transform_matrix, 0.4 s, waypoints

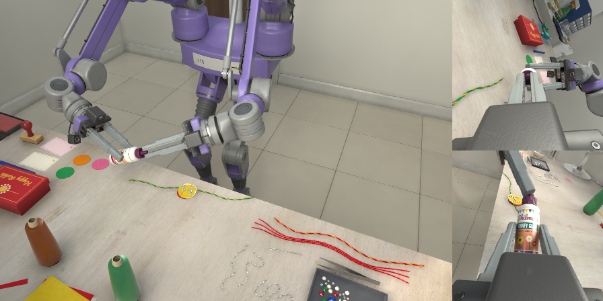R 678 60 68, 17 91 -37, 97 -9 24, 34. L 673 130 94, 45 -83 -32, -24 -46 86, 8. Camera 1184 557 598, -72 -33 -61, -42 91 1
right matrix: -0.184 0.968 0.173 0.678 0.394 -0.088 0.915 0.060 0.900 0.237 -0.365 0.068; gripper: 0.034
left matrix: 0.859 -0.236 0.454 0.673 0.315 -0.456 -0.832 0.130 0.404 0.858 -0.318 0.094; gripper: 0.008

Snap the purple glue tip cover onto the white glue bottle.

right matrix: -0.177 0.969 0.170 0.677 0.381 -0.092 0.920 0.064 0.907 0.228 -0.353 0.071; gripper: 0.024
left matrix: 0.862 -0.236 0.449 0.672 0.309 -0.459 -0.833 0.132 0.403 0.857 -0.322 0.096; gripper: 0.019
